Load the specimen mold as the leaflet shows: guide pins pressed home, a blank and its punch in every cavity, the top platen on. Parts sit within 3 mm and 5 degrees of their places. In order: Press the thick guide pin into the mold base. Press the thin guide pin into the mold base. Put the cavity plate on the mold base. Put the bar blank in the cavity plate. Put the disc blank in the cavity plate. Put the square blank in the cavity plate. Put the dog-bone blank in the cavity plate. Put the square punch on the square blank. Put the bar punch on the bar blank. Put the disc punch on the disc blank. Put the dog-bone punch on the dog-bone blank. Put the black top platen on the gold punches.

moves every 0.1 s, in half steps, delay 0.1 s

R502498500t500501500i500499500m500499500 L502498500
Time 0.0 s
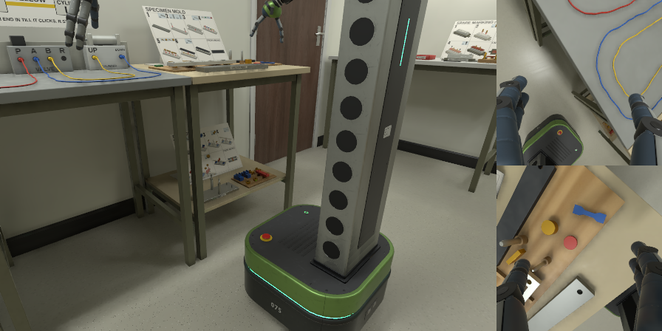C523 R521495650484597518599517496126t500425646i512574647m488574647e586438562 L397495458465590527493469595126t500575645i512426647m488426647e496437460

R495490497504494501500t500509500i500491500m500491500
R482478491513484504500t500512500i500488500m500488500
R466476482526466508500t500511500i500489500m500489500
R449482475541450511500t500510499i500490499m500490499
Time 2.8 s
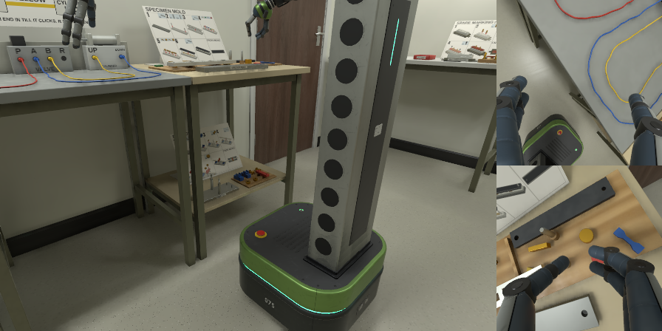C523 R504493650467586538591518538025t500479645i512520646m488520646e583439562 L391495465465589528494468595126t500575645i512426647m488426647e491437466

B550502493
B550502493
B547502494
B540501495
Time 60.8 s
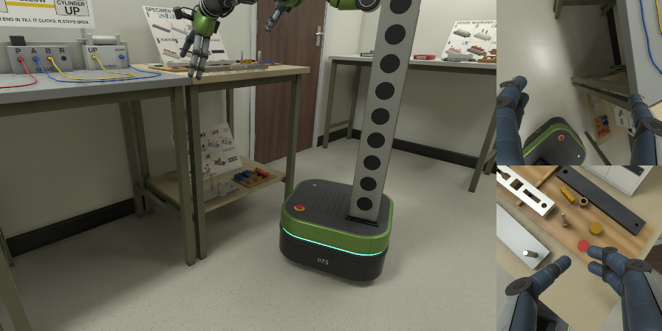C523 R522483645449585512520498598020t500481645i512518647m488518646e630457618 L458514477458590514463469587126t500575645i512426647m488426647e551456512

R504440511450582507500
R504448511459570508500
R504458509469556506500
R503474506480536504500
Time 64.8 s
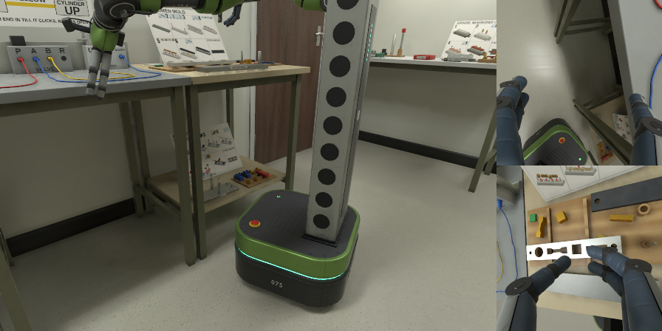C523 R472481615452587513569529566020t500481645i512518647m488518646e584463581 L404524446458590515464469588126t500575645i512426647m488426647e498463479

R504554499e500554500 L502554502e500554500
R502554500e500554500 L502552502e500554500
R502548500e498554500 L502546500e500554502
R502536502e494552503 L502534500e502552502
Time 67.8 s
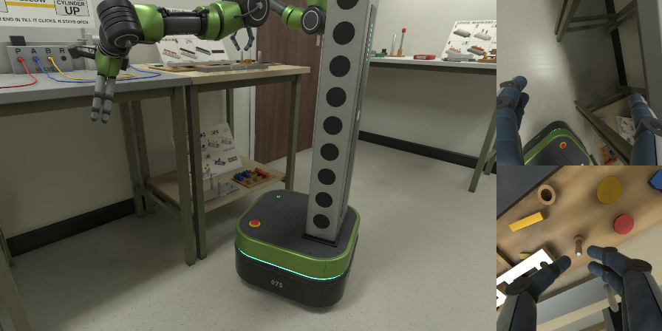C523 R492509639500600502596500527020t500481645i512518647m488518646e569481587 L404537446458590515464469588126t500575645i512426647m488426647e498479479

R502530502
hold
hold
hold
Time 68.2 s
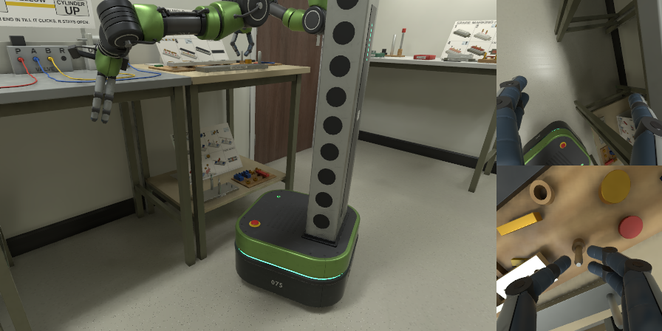C523 R491514639500600502596500527020t500481645i512518647m488518646e570481586 L404537446458590515464469588126t500575645i512426647m488426647e498479479

hold
Rt500504500i500495500m500497500
Rt500505500m500496500
Ri500495500
Rt500505500i500494500m500496500
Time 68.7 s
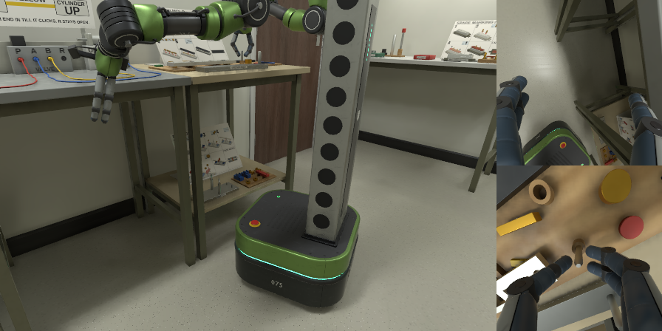C523 R492514639500600502596500527014t500484645i512515647m488516646e570481586 L404537446458590515464469588126t500575645i512426647m488426647e498479479

Rt500505500i500495500m500496500
Rt500505500i500494500m500496500
R502500500t500505500i500494500m500496500
Rt500499500i500499499m500496500
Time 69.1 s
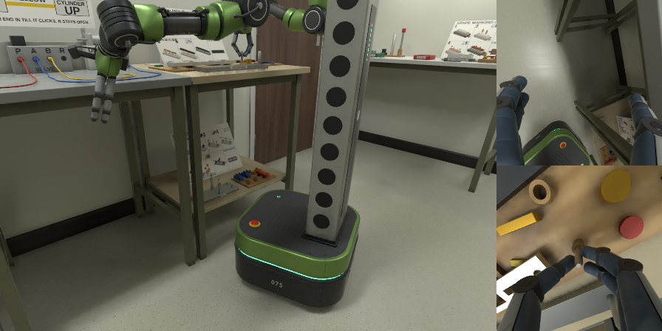C523 R492514639500600502596500527006t500488646i512511647m488512646e570481586 L404537446458590515464469588126t500575645i512426647m488426647e498479479

Rt500499500m500496500
Rm500496500
Rm500495500
Rt500507497i500494498m500497498
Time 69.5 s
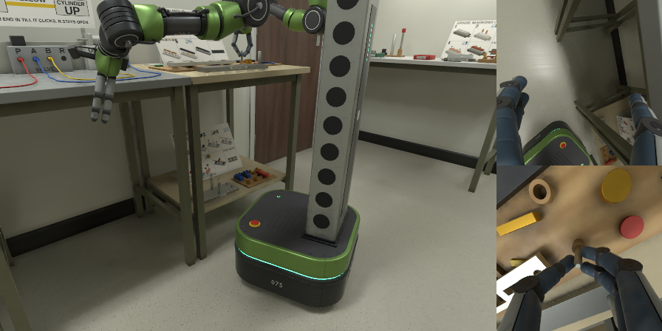C523 R491514639500600502596500527004t500488646i512510647m488507646e570481586 L404537446458590515464469588126t500575645i512426647m488426647e498479479

Rt500519491i500485494m500489494
Rt500528483i500477489m500482489
Rt500528482i500474486m500482489
R502492500t500525484i500473485m500485491
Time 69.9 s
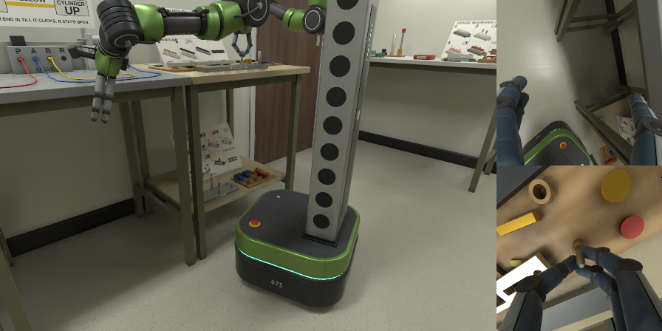C523 R492514639500600502596500527000t500494643i512511647m488499642e570481586 L404536446458590515464469588126t500575645i512426647m488426647e498479479

R502484500i500472485m500487493
R502474500t500523486
R502470500
R502466500
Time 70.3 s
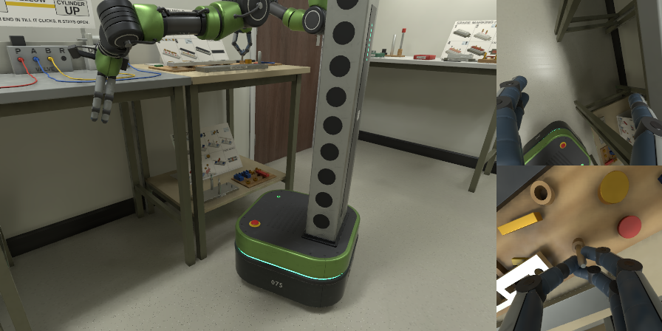C523 R492512639500600502596500527000t500494643i512510647m488498642e569481586 L404536446458590515464469588126t500575645i512426647m488426647e498479479

R502466500
R502474500
hold
hold
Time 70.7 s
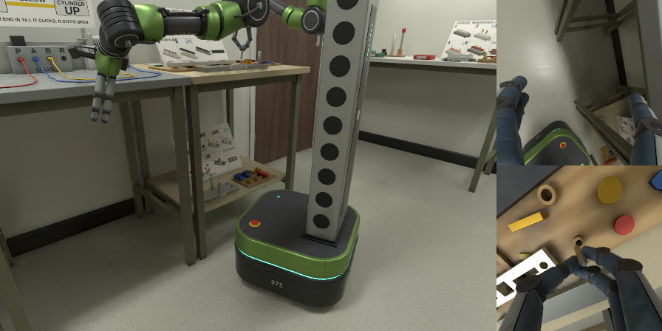C523 R492507639500600502596500527000t500494643i512510647m488498642e568481587 L404537446458590515464469588126t500575645i512426647m488426647e498479479

hold
Ri500471484
hold
R499488496502500502500
R496470491503498504500
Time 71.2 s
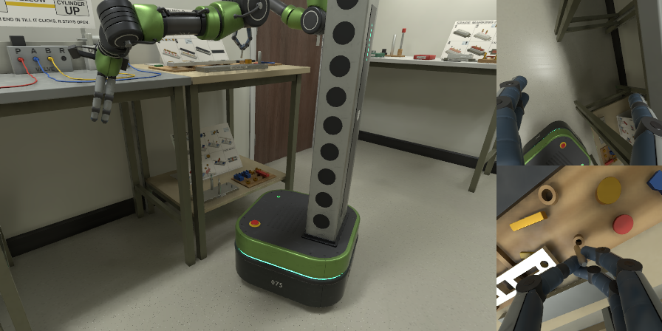C523 R492507639500600502596500527000t500494643i512510647m488498642e568481587 L404537446458590515464469588126t500575645i512426647m488426647e498479479

R486456468511492514500
R474456436519482529500
R462468405526472542500
R455482386530466552500t500522487i500471483
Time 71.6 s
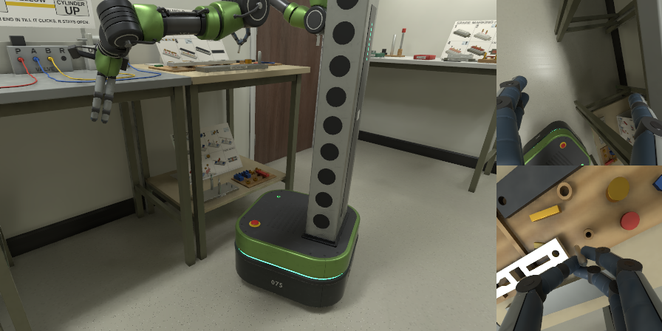C523 R488501633490599509594507533000t500494643i512510647m488498642e571481585 L404537446458590515464469588126t500575645i512426647m488426647e498479479

R450492379528460554500
R449496377525458548500
R446500380520454533500
R444500380515454518500
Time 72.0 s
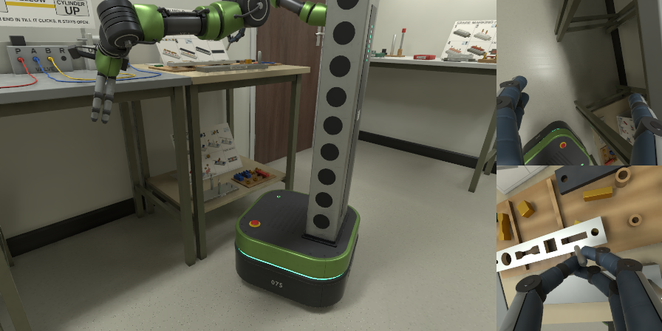C523 R479499613460590518580524555000t500494643i512510647m488498642e590477579 L404537446458590515464469588126t500575645i512426647m488426647e498479479

R439500379511454496500
R437500377510454476500
R435500376511458457500
R432500374512462443500i500470482
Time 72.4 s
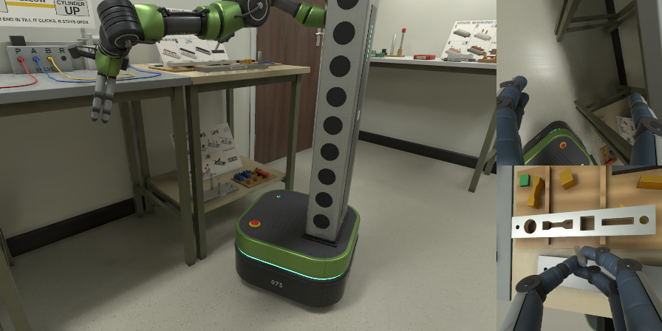C523 R467499591462591514562514577000t500494643i512510647m488498642e581479590 L404536446458590515464469588126t500575645i512426647m488426647e498479479

R435508380513468437500
R441522389513474437500
R456536414511480449500
R474544446506488468500t500521488
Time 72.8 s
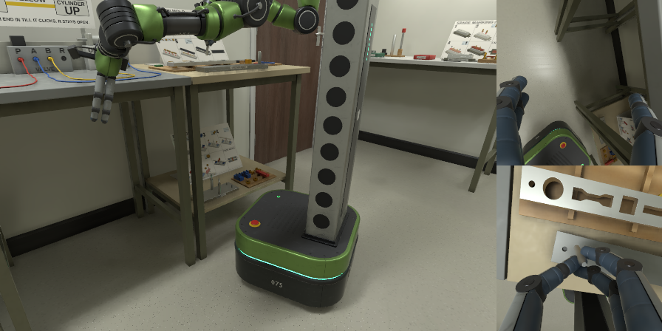C523 R458503572492598518549488586000t500494643i512510647m488498642e550480590 L404537446458590515464469588126t500575645i512426647m488426647e498479479

R491540475
R501526492
hold
R502504502
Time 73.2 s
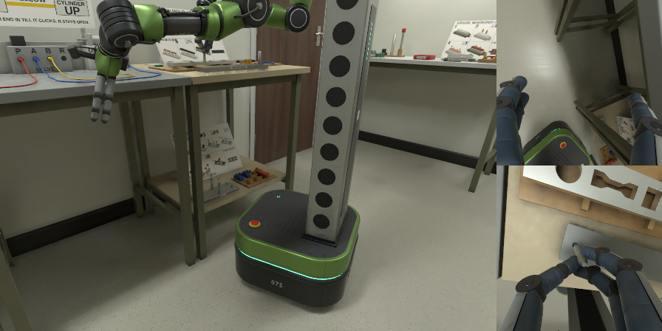C523 R456508569498598519546484587000t500494643i512510647m488498642e546479588 L404536446458590515464469588126t500575645i512426647m488426647e498479479

hold
hold
R502504500
R502508502t500521489i500469481
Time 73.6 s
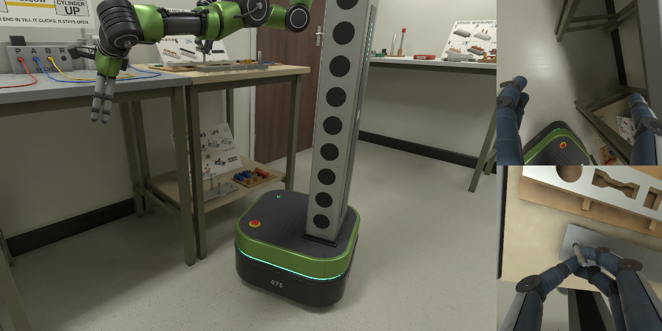C523 R456509569498598519546484587000t500494643i512510647m488498642e546479589 L404537446458590515464469588126t500575645i512426647m488426647e498479479

R502512502502498502500
R502514502
R502512500
R502510500
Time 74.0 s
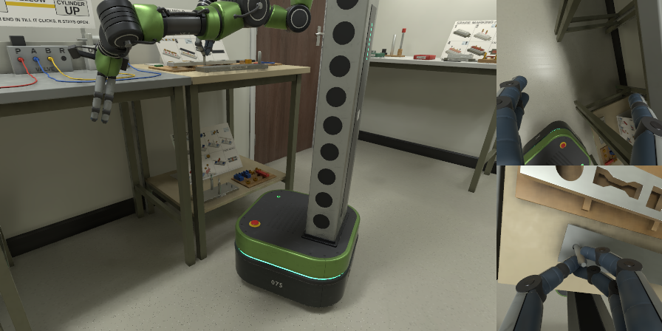C523 R456511569497598520545484588000t500493644i512510646m488497642e547480589 L404537446458590515464469588126t500575645i512426647m488426647e498479479

R502510500
R502510502
R502508502
R502508502
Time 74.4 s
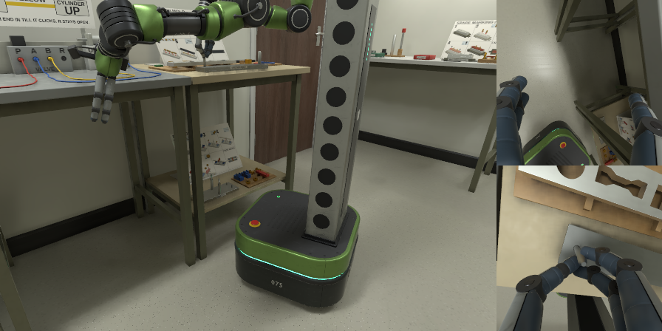C523 R456513569497598520545484588000t500494643i512510646m488497642e547480589 L404537446458590515464469588126t500575645i512426647m488426647e498479479

hold
hold
hold
R502508502498500502500
R504514501499500506500i500468480
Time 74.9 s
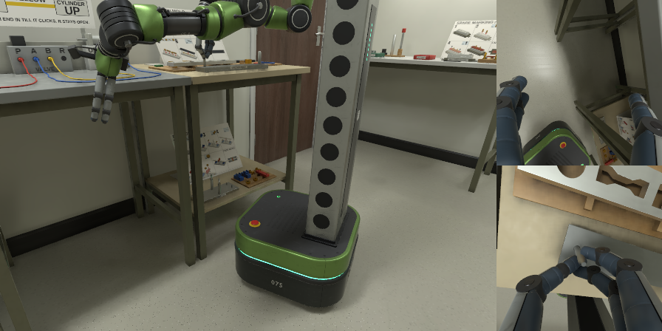C523 R456513569497598520545484588000t500494643i512510646m488497642e548480589 L404537446458590515464469588126t500575645i512426647m488426647e498479479

R505516503
R505520503
R505522503
R505524503
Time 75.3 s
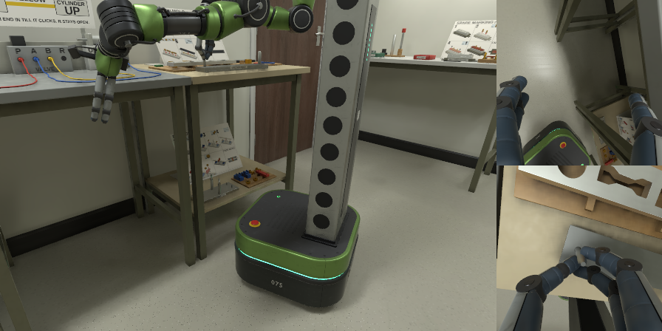C523 R456515569494598519546485588000t500494643i512510646m488497642e550480589 L404536446458590515464469588126t500575645i512426647m488426647e498479479

hold
hold
R502510502t500525484i500474487
R502504502
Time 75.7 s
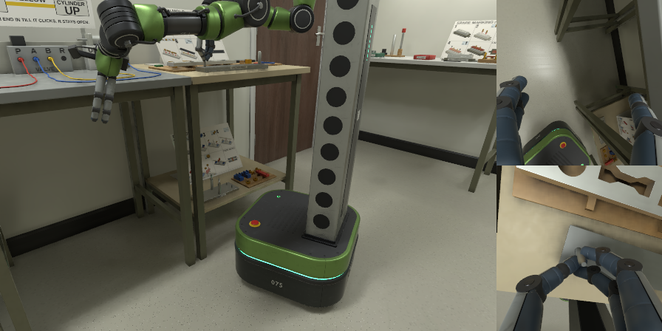C523 R456515569494598519546486588000t500494643i512510646m488497642e550480589 L404537446458590515464469588126t500575645i512426647m488426647e498479479

hold
hold
R505504503
hold
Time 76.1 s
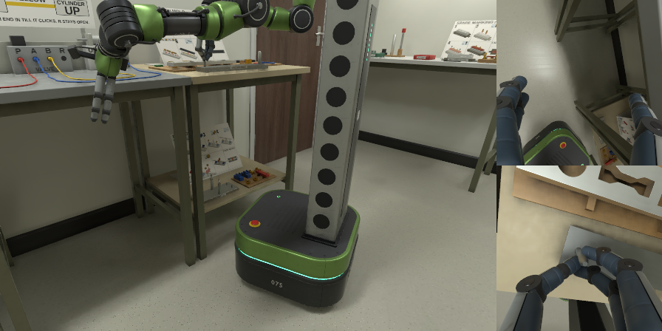C523 R456515569494598520546485588000t500495642i512511647m488498642e550480589 L404537446458590515464469588126t500575645i512426647m488426647e498479479

hold
hold
R502500502
R502496502
Rt500523485i500472485
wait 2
Rt500512494i500485494m500494497
